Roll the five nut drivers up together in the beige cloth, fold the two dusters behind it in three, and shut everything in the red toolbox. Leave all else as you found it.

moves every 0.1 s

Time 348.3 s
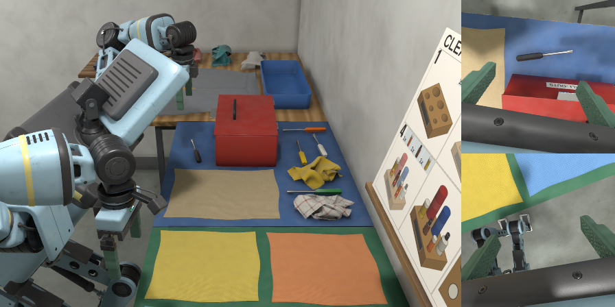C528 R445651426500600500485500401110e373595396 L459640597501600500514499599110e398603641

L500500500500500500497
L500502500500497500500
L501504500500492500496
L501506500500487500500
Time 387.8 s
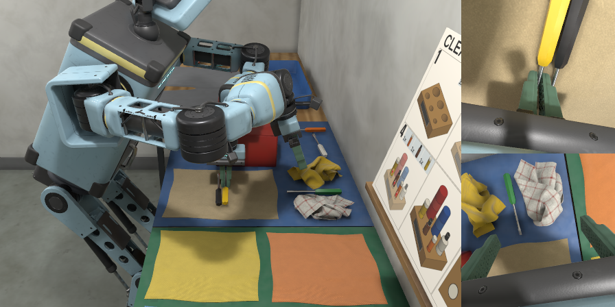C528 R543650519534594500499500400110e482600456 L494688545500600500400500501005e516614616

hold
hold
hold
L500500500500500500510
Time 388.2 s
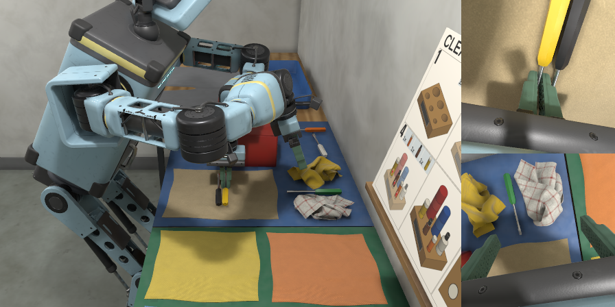C528 R543650519534594500499500400110e482600456 L494688545500600500400500501005e516614616

L500500500500500500506
hold
hold
L500499500
L500497500
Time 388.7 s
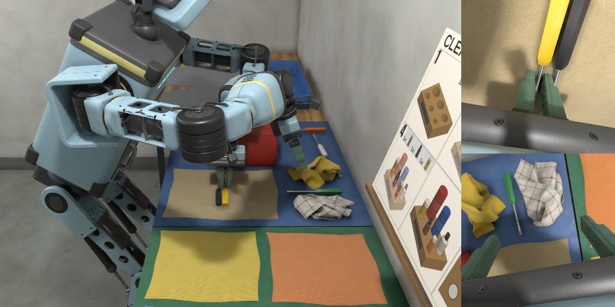C528 R543650519534594500499500400110e482600456 L494688545500600500400500501011e516614616

L500493501
L500488501
L500488500
hold
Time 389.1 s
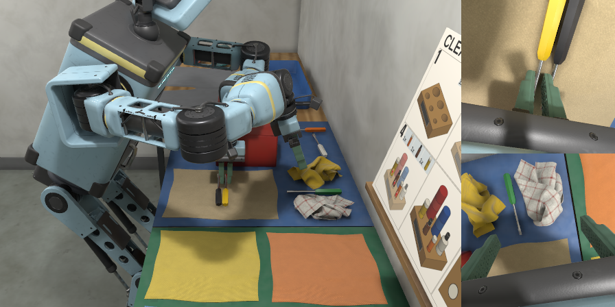C528 R543650519534594500499500400110e482600456 L494684545500600500400500501011e516612616

hold
hold
L502488501500500500504
L504476503500500500508e501483505
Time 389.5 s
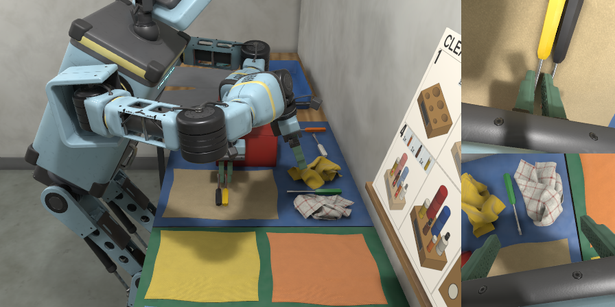C528 R543650519534594500499500400110e482600456 L494682545500600500400500501015e516611617

L506468505e501478508
L509465508500500500505e501478511
L515464512
L521464517500500500503
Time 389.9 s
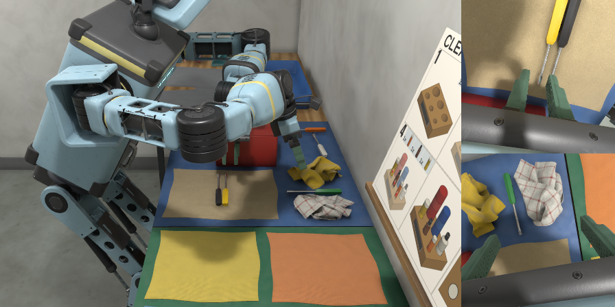C528 R543650519534594500499500400110e482600456 L498668549500600500400500500024e517602622

L525467521
L527473523
L530480525
L532486527501499500503
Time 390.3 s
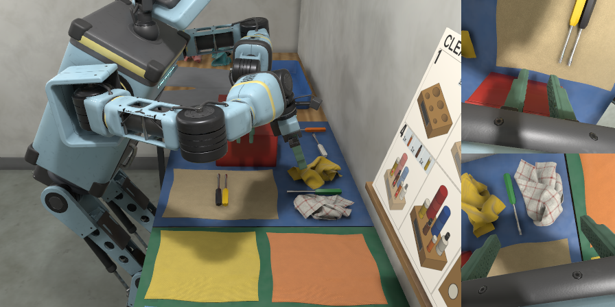C528 R543650519534594500499500400110e482599456 L510655558500600499400500501027e517596635

L534490529
L534493529500499500500
L535496530500498500500
L535499531e495500524
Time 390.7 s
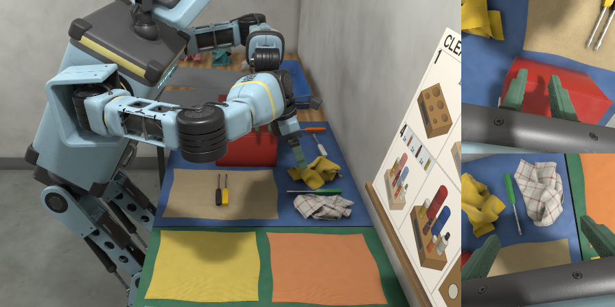C528 R543650519534594500499500400110e482599456 L524652571500600500400500498030e515596647

L534500530500499500500e494498524
L534500530500498500500e494500522
L534500530
L534500530500499499500
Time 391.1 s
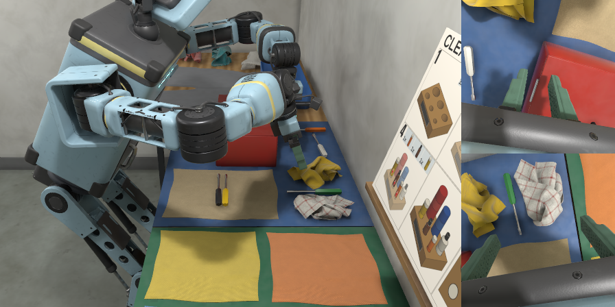C528 R543650519534594500499500400110e482600456 L537652583499600500400499496030e513596657

L534501531500498499500
L534502531
L534504530501499500500
L534506530501499500500
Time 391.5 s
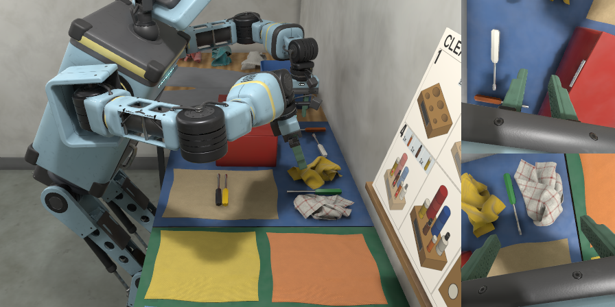C528 R543650519534594500499500400110e482600456 L554652597500600500400500494030e511598662

L534509529500498500500
L533513528
L529521526
L524528522
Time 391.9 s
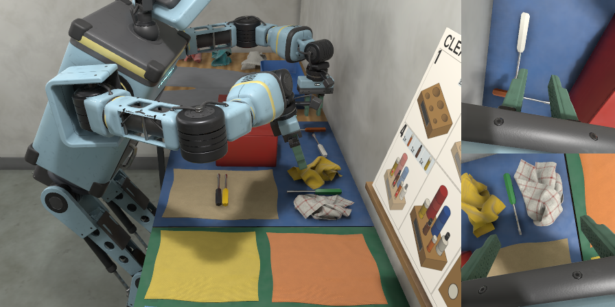C528 R543650519534594500499500400110e482600456 L566657608499600500400499492030e512602662

L520532518
L516534514
L510533509500500499500
L505530504
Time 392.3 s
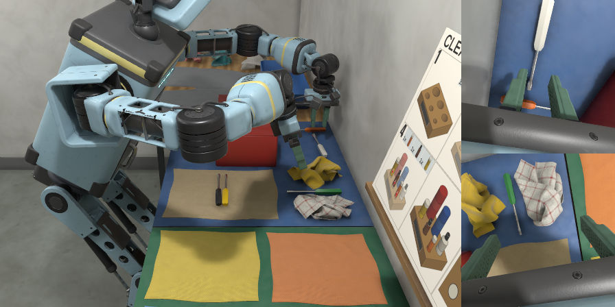C528 R543650519534594500499500400110e482600456 L574672616499600500400499492030e512609661

L502525501
L500521500
L499512500e500502499
hold
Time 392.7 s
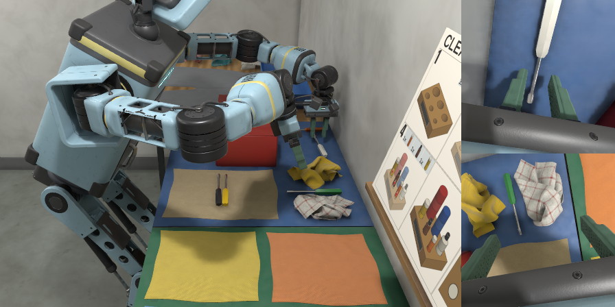C528 R543650519534594500499500400110e482599456 L575681616500600500400500492030e513613660

hold
L500500500
L500501500500500500497
L500505500
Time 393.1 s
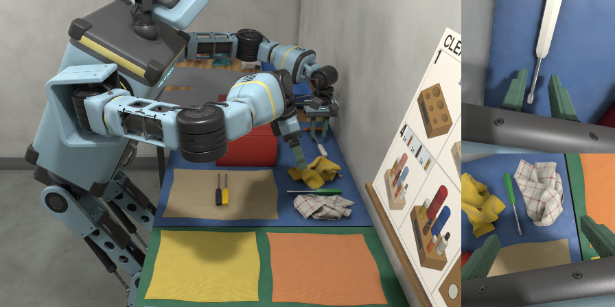C528 R543650519534594500499500400110e482599456 L575681616500600500400500492027e513613660

L500510500500500500497
L500513500
L500513499
L500512500
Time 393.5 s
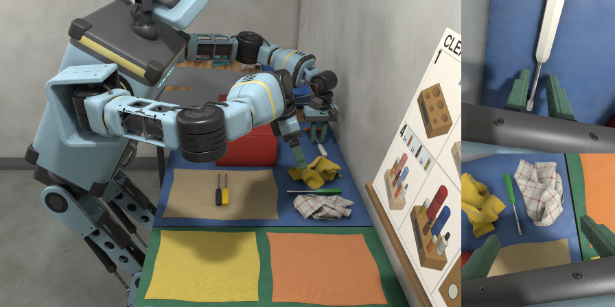C528 R543650519534594500499500400110e482599456 L575685616500600500400500492024e513615659

L500509500
L500505500
L500502500500500500497
hold
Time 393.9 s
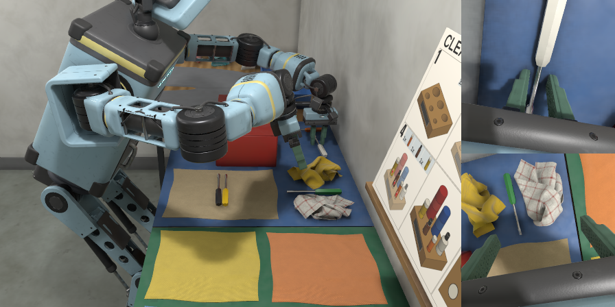C528 R543650519534594500499500400110e482599456 L575689616500600500400500492024e513616658

L500500500500500500476
hold
hold
hold
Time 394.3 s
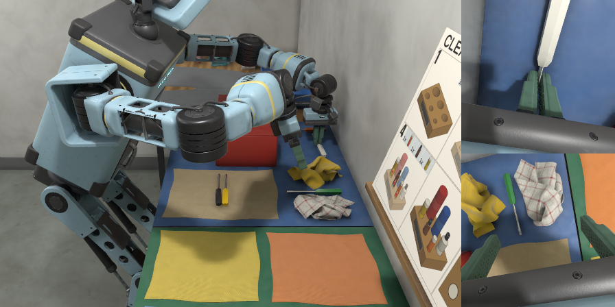C528 R543650519534594500499500400110e482599456 L575689616500600500400500492005e513616658

hold
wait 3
L500488500
L500476500
L498466497
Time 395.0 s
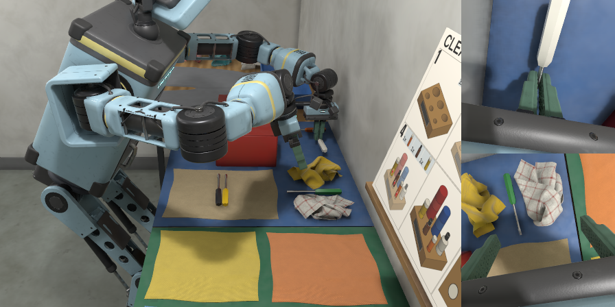C528 R543650519534594500499500400110e482599456 L575682616500600500400500492005e513614659

L494463494500501500500
L490459491500503500500
L486459488500503500500
L482461484500503501500
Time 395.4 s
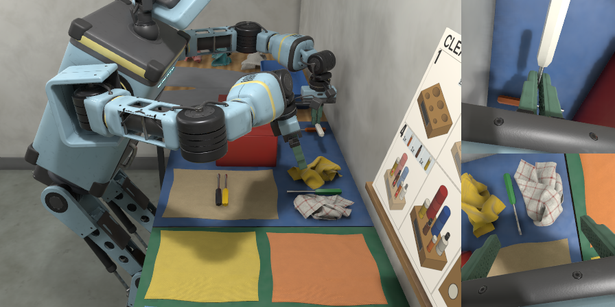C528 R543650519534594500499500400110e482599456 L570665612501600500400501496005e512606662

L480465481500503501500
L476472476500503500500e499484500
L472480472500502500500e500485497
L469487470
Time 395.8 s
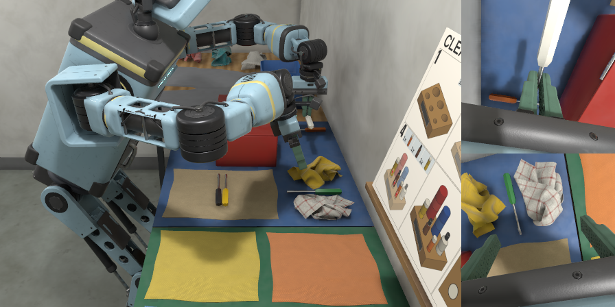C528 R543650519534594500499500400110e482599456 L559654601501600500400501499005e511599662

L468491468500501501500
L468496467
L468497466
L468499467
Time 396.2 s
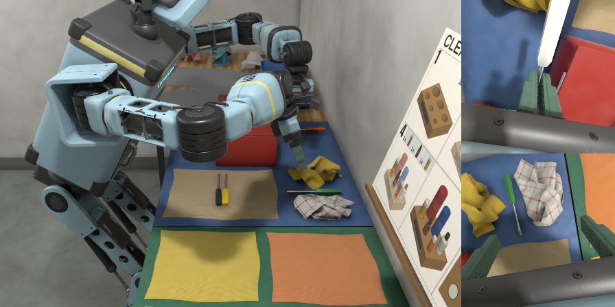C528 R543650519534594500499500400110e482599456 L545652587500600500400500500005e513597657

L468500467
L468501467
L468501467e505496478
L468501468e505496475
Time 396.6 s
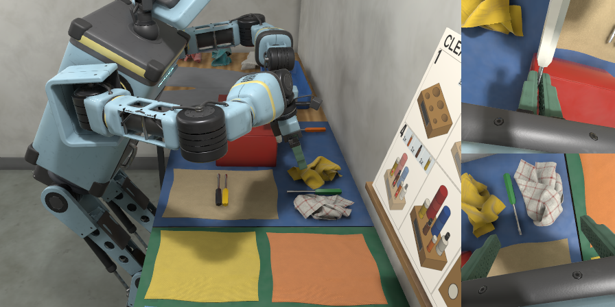C528 R543650519534594500499500400110e482599456 L531653573500600500400500500005e515596649

L468502468e504496475
L468504468
L468505467
L467510469
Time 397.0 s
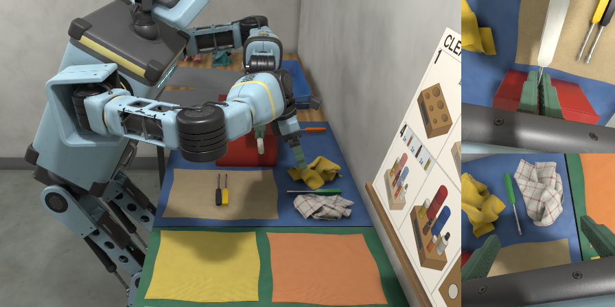C528 R543650519534594500499500400110e482599456 L517655559500600500400500500005e517595637

L468513471
L470521475
L472527479
L474532485
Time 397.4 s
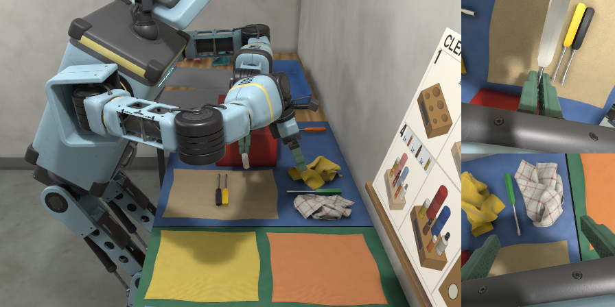C528 R543651519536593501502500400110e481600455 L507661549498600494400498496005e517600628

L476537488
L480540493
L483541498
L495527496
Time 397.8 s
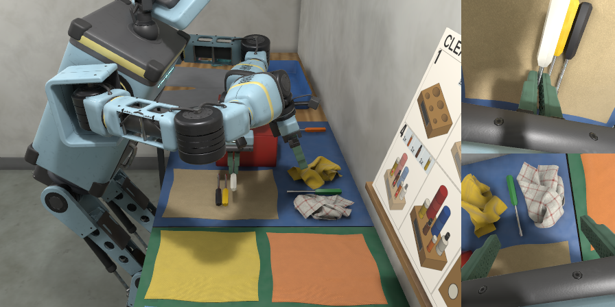C528 R543650519536593501501501400110e481600455 L499677545500600501400500500005e517607619

L498520499
L499511501
hold
hold
hold
